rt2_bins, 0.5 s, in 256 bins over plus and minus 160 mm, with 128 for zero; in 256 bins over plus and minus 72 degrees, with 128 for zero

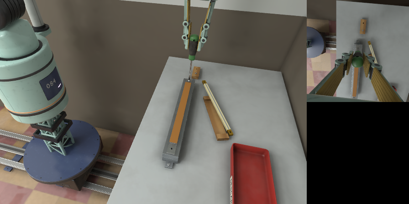R 766 99 224, 0 0 -100, 100 -6 0, 32. Camera 815 -641 600, -20 70 -68, 96 27 -1

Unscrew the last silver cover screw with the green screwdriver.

0 128 128 128 128 128 205 255
